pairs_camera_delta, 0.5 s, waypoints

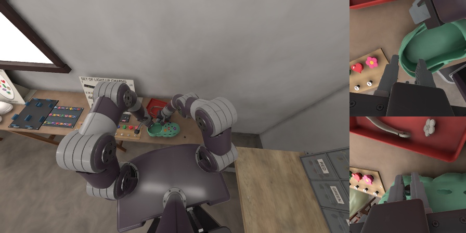R -126 33 920, -48 42 77, 88 26 40, 14. L -184 61 840, -3 32 95, 76 63 -19, 30. Base. Head -13 61. Camera 890, 0 -48 -87

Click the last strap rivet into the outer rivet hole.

R: position x=+0 y=+0 z=+0 grip=-14 | L: position x=+6 y=+0 z=+2 rotation rx=+0.7 ry=+17.0 rz=+13.3 | base forward=+0 left=+0 turn_left=+0.0
